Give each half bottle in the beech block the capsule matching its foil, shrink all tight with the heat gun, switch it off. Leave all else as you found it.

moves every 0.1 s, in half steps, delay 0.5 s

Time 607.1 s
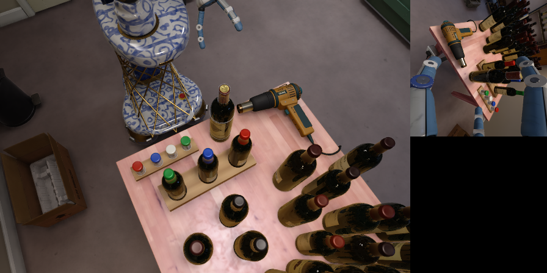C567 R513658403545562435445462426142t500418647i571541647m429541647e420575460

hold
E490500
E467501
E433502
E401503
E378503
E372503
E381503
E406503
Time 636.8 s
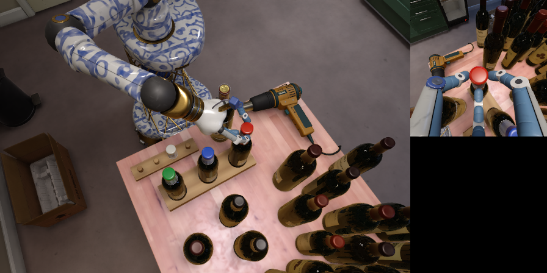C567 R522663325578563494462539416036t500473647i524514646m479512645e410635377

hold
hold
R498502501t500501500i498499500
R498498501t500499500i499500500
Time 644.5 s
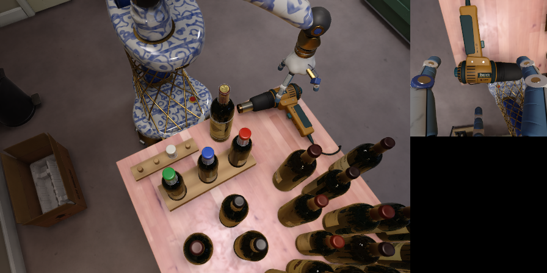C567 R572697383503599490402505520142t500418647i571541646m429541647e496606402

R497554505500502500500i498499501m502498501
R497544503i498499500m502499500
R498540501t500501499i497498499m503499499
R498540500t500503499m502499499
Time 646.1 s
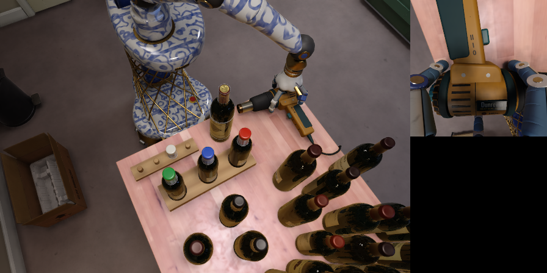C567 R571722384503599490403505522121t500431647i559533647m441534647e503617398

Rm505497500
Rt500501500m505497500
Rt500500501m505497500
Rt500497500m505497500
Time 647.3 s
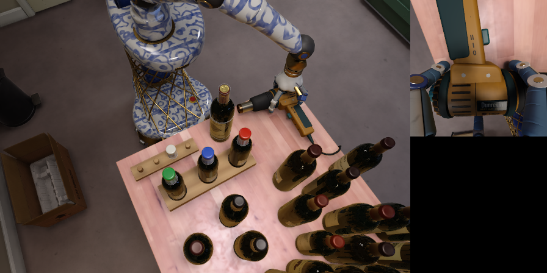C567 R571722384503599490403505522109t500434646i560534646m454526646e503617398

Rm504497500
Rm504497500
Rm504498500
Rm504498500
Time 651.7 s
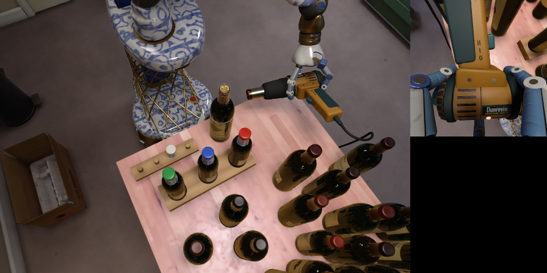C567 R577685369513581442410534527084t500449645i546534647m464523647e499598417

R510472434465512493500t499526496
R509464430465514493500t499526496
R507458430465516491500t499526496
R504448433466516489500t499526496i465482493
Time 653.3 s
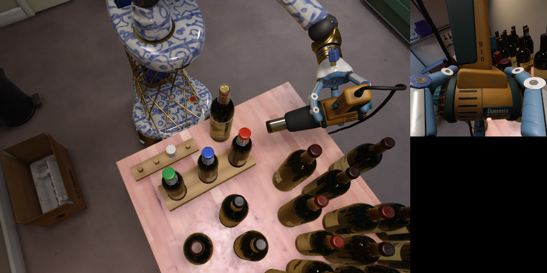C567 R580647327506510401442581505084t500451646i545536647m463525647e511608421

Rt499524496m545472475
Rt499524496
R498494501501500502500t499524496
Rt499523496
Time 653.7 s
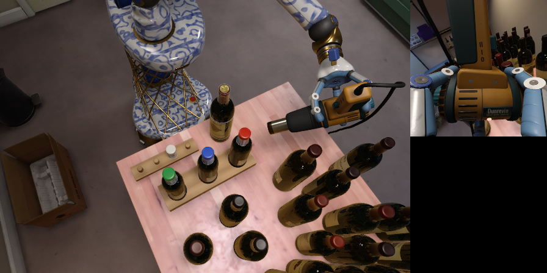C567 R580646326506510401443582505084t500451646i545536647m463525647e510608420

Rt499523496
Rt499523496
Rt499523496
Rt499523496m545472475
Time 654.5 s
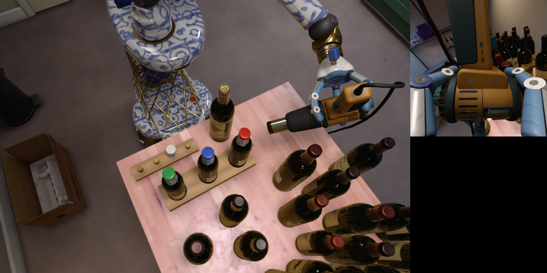C567 R580646326506511401443582505084t500451645i545536647m463525647e510607420

R494484499500494500500t498523496
R496486499500496500500t498523496i463481492
R496488499500496500500t498522496
Rt498522497
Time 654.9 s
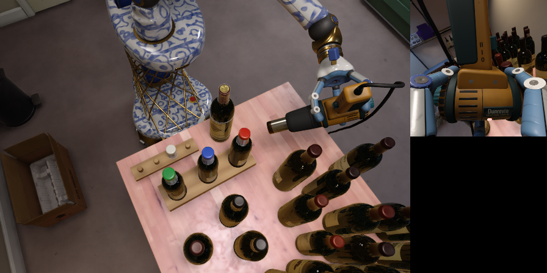C567 R580646326507510401442582505084t500451645i545536647m463525647e510607421

R500494500500498502500t498522497
Rt498522497
Rt498522497
R498496501502498500500t498522497m546473475
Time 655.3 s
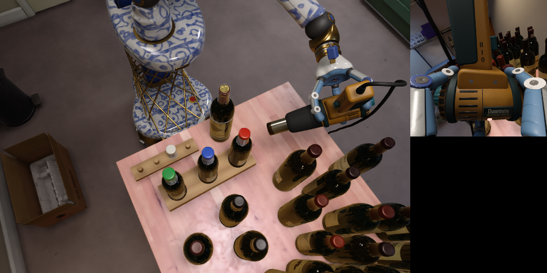C567 R580644326511510401443582502084t500452646i545537647m464525647e508604421

Rt498522497
Rt498522497
Rt498522497
Rt498522497
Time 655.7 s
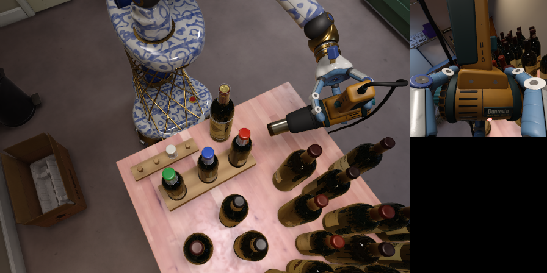C567 R580643326512510401442582501084t500452646i545537647m463525646e507604421

Rt498522497
Rt498521497
Rt498521497
Rt498521497
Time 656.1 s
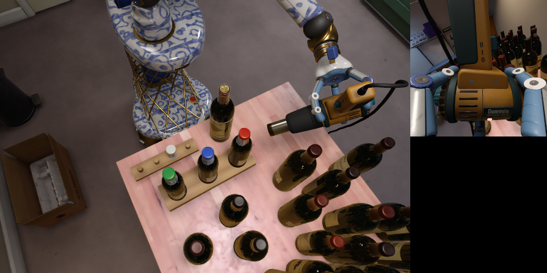C567 R580644326513511401442582501084t500452646i545537647m464526647e507603421

R498496501500498502500t498521497m546473475
Rt498521497
Rt498521497
R500496500t498521497m546474475
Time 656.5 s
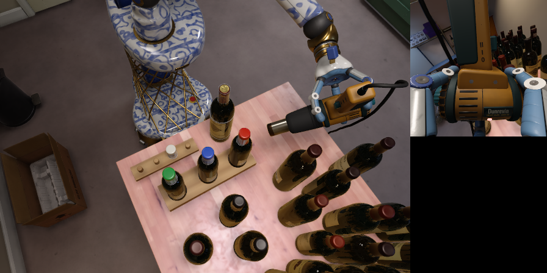C567 R580644326513511401442582501084t500452646i545537647m464526647e507603421

Rt498521497
Rt498521497i462481492
Rt498521497
R498496500t498521497
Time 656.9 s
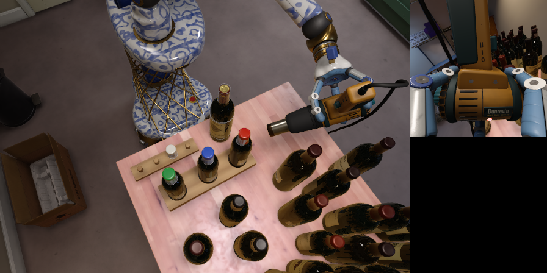C567 R580644326514511402442582501084t500452646i545537647m464526647e506603421

Rt498521497
Rt498521497
R498494500t498521497
Rt498521497
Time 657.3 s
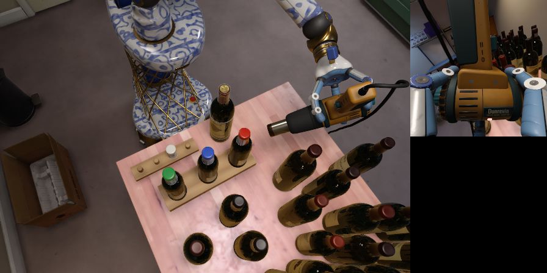C567 R580644326514511402442582501085t500452646i545537647m464526646e507603421

Rt498521497
R496492499t498521497
R490486498t498520497
R478476497t498520497i462481491
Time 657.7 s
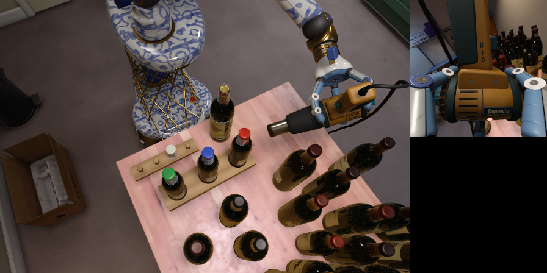C567 R580644326514511402442582501085t500452646i545537647m464526646e507603421

R463462493502500500500t498520497
R448448487502502499500t498520497
R433444479505502497500t498520497m547474475
R424454473506502493500t498520497
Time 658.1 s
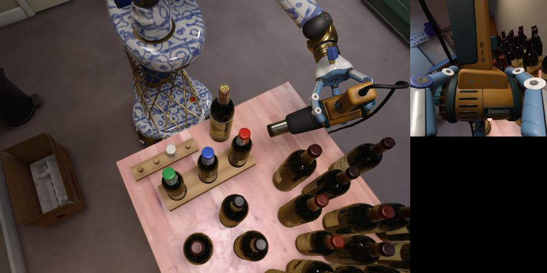C567 R579643325514511402442582501085t500452646i545537647m464526646e506602421

R417470467505504487500t498520497
R420490466504506483500t498520497
R428506468504506483500t498520497m546474475
R443512473503504486500t498520497i461480491
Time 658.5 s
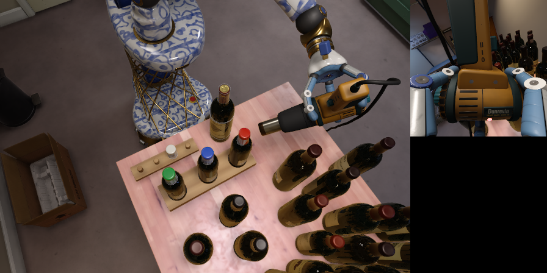C567 R571635323514511402443582502085t500452646i545537647m464526646e500597421

R463508483502504490500t498520497
R480504491t498520497
Rt498520497
R496496499500500500500t498520497m546474475
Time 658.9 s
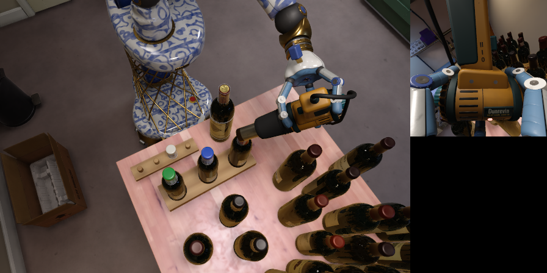C567 R555631317513514402452588506085t500452646i545537647m464526646e489589422

Rt498519497
Rt498519497
Rt498519497
Rt498519497
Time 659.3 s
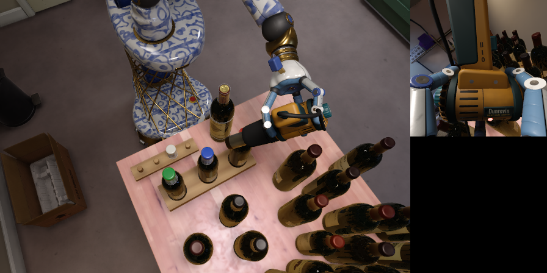C567 R548634313512514402458590508084t500452646i545537647m464527646e486588421

R498496501t498519497
R498496501500498500500t498519497
Rt498519497
R498496501500496502500t498519497m547475475
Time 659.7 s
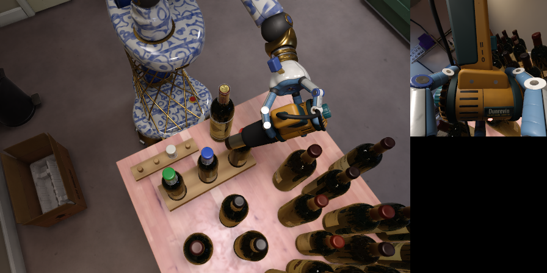C567 R548634313512514402458591508084t500452646i545537647m464527646e486588421

R500498500500496502500t498519497
R500496500500494500500t498519497
R500496500502494500500t498519497
R498496500t498519497
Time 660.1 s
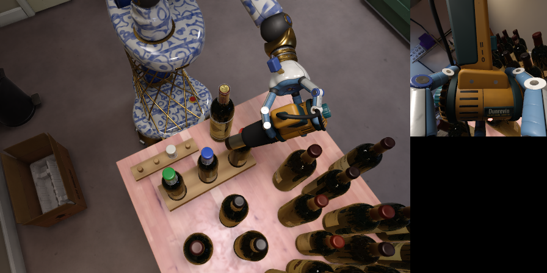C567 R548634313513514402458591507084t500452646i545537647m464527646e486588421

R500498500500496502500t498519497
Rt498519497
R498494500500498500500t498519497
Rt498519497
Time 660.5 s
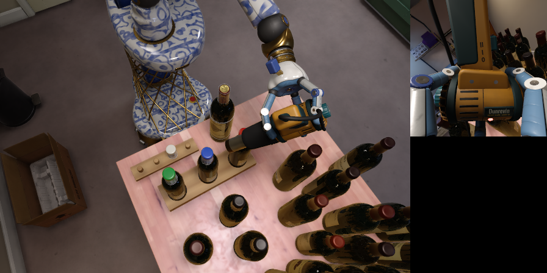C567 R548634313517514402458591506084t500452646i546537647m464527646e485587421

Rt498519497
R498496501t498519497
Rt498519497
Rt498519497
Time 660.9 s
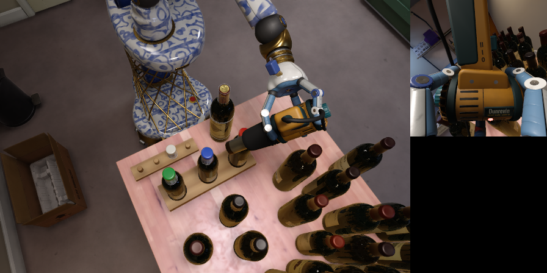C567 R549634313519514403457590505084t500453646i546537647m464527646e484587421

Rt498519497
Rt498519497
Rt498519497
R500496500500498502500t498519497
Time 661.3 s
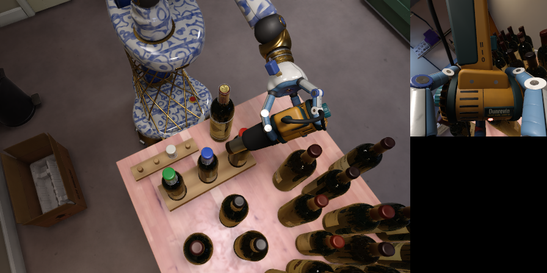C567 R548634313520514403458591505084t500453646i546537647m465527646e484587421

Rt498519497
Rt498519497
Rt498519497
Rt498519497
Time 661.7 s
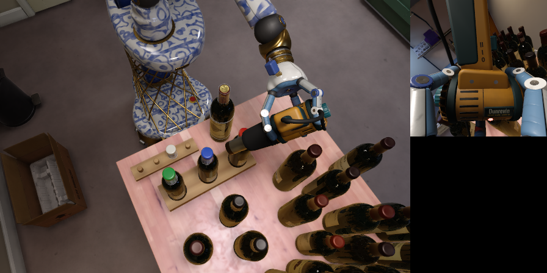C567 R548634313520514403458591505084t500453646i546537647m465527646e484587421

R498496500t498519497
Rt498519497
Rt498519497
Rt498519497
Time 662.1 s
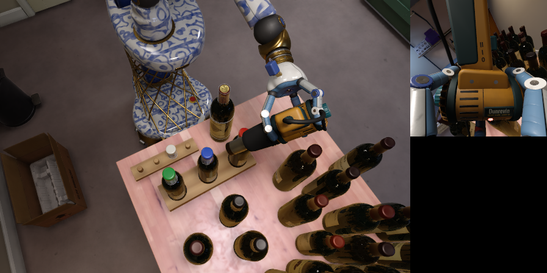C567 R549634313521514403457590504084t500453646i546537647m465527646e484587420

R498496500t498519497
R497496497t498519497
R492494492497500505500t498519497
R483494485493500513500t498519497
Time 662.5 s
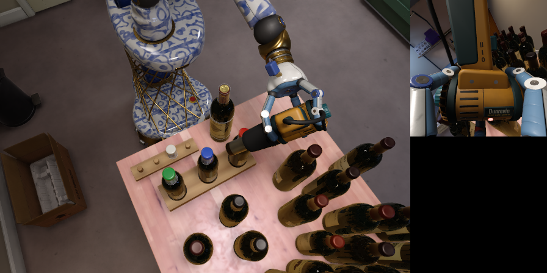C567 R549634313521514403457590504084t500453646i546537647m465527646e484587420

R474498473488502522500t498519498
R465504460485504527500t498519498
R458520453485510527500t498519497
R456536452488516524500t498519497e534532471
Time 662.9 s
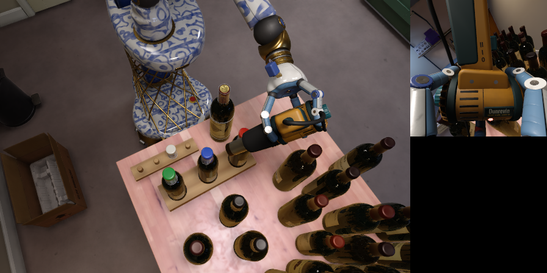C567 R548634312521514403456590503084t500453646i546537647m465527646e484587420

R464550456494522517500t498519497e542540471
R473550467498522508500t498519497i460480491
R481540479501516504500t498519497
R486522488501510502500t498519497
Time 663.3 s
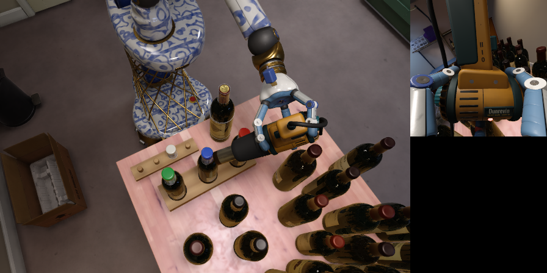C567 R541636304515508401442581497084t500452646i546537647m465527646e486590416

R493506496t498519497
R498500501t498519497
Rt498519497
Rt498519497
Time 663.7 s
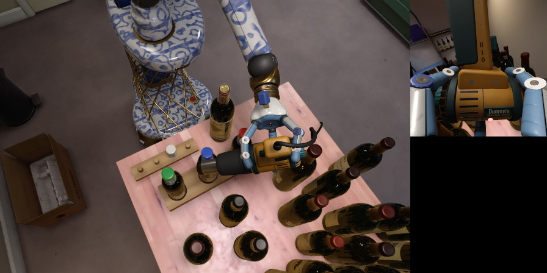C567 R535646296502506400435576503084t500453646i546537647m464527646e492596411

Rt498519497
Rt498519497
Rt498519497
Rt498519497m547475475
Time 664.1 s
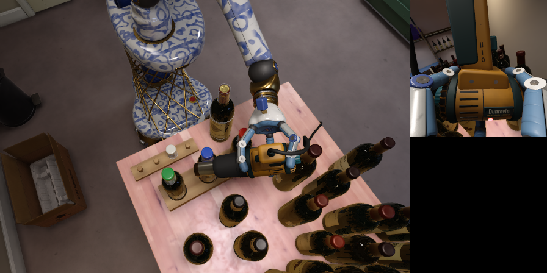C567 R534649295499506400435576505084t500453646i546537647m464527646e494599409

Rt498519497
Rt498519497
R498496500502500500500t498519497
R498496500506498501500t498519497
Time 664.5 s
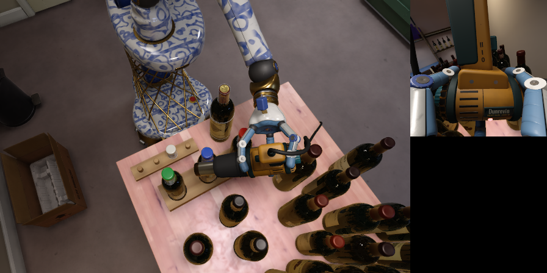C567 R534649295499506400435576506084t500453646i546537647m464527646e494599409

R498496500508498502500t498519497
R498496500508496502500t498519497
R498496500506494501500t498518497
R498496501506494500500t498518497
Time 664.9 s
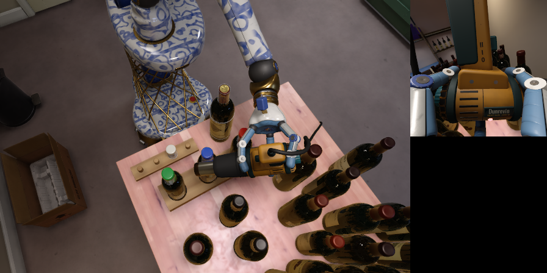C567 R534649295499506400435576506084t500453646i546537647m465527646e494599409

R498496501504496499500t498519497
R500496502502494500500t498518497
Rt498518497
R500496502501496502500t498518497
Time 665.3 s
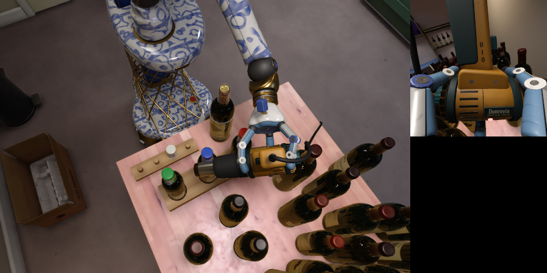C567 R534649295502511401435575507084t500453646i546537647m465527646e493597410

Rt498518497
R498496500500498500500t498518498
Rt498518498
Rt498518497
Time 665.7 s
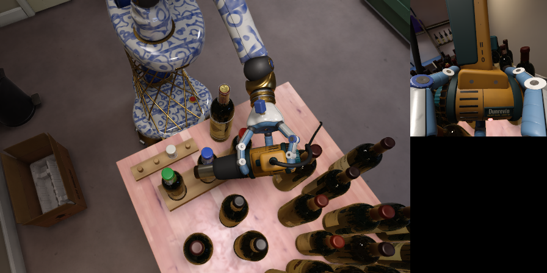C567 R534649295506513401435576506084t500453646i546537647m465527646e490596410

Rt498519497
R500496502t498519497
Rt498519497
Rt498518497
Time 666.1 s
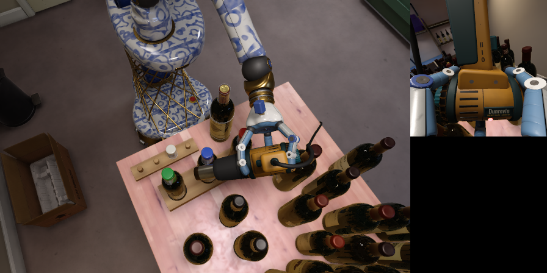C567 R534649295508513401435575505085t500452646i546537647m465527646e490595410

Rt498518497
Rt498518497
R498494500500498502500t498518498
Rt498518498
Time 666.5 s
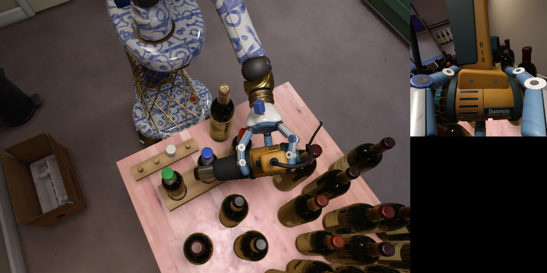C567 R534649295508513401435576505084t500452646i546537647m465527646e490595410

R498496500t498518498
R500496500502500500500t498519497
Rt498519497
Rt498519497
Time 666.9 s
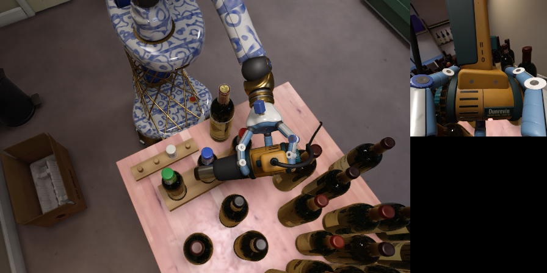C567 R534649295508513401435576505084t500453646i546537647m465527646e490595410

Rt498519497
Rt498518497
Rt498518497
Rt498518498
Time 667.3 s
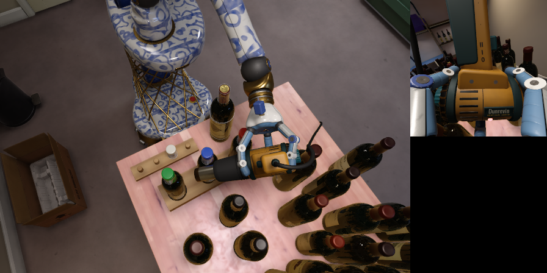C567 R534649295509513401434575504085t500452646i546537647m465527646e490595410

Rt498518498
R498498500t498518498e494502492
Rt498519497e479500478
R496500499t498519497e463500466
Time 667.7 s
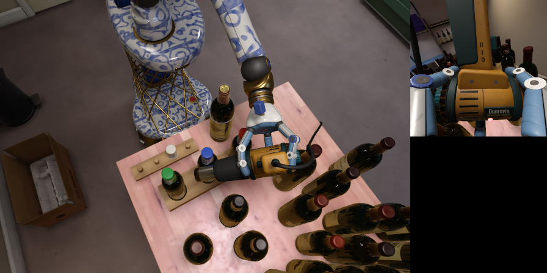C567 R534649295509513401434575504084t500452646i546537647m465527646e490595410

Rt498519497e458502461
R496500501502500500500t498519497e456506460
Rt498518498e456508460
R498498500t498518498e455512458
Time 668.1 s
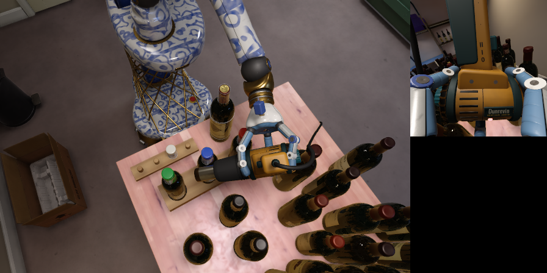C567 R534649295509513401434575504085t500452646i546537647m465527646e489595409

R500498502500500500500t498518497e446520445
R493498496t498519497e447522450
R500498500502500500500t498519497e453526455
R500498502t498518498e454532454
